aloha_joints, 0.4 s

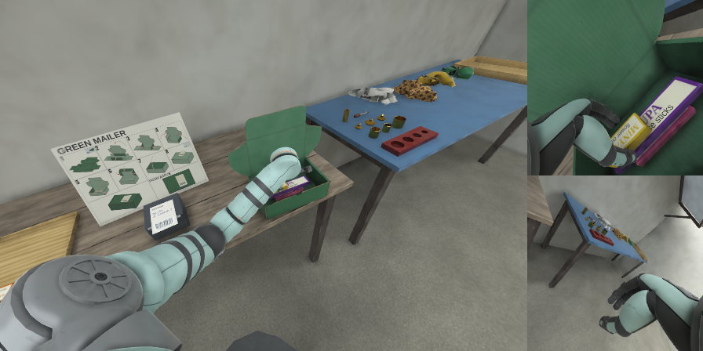R joints 16 79 -8 132 69 -82 80, 454 -334 954, 14 -1 -99, 99 -6 14, 22, tips 13 22 104, 18 57 105, 4 57 105. L joints 41 21 -10 89 37 -128 109, 578 294 840, 0 0 -100, -60 -80 0, 47, tips 13 -10 105, 18 -69 106, 4 -69 105. Torso joints 229. Base. Head 31 36. Camera 143 44 1358, 60 42 -68, 51 -86 -7
[0.708, 0.366, -0.175, 1.552, 0.648, -2.227, 1.909, 0.58, 0.013, -0.010, 0.105, 0.018, -0.069, 0.106, 0.004, -0.069, 0.105, 0.279, 1.384, -0.133, 2.311, 1.202, -1.429, 1.391, 0.27, 0.013, 0.022, 0.104, 0.018, 0.057, 0.105, 0.004, 0.057, 0.105, 0.229, 0.000, 0.000, 0.000, 0.541, 0.629]

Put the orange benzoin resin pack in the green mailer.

[0.743, 0.315, -0.093, 1.614, 0.676, -2.378, 1.905, 0.59, 0.013, -0.010, 0.105, 0.018, -0.069, 0.106, 0.004, -0.070, 0.105, 0.278, 1.384, -0.133, 2.311, 1.202, -1.429, 1.391, 0.27, 0.013, 0.022, 0.104, 0.018, 0.056, 0.105, 0.004, 0.057, 0.105, 0.229, 0.000, 0.000, 0.000, 0.541, 0.629]
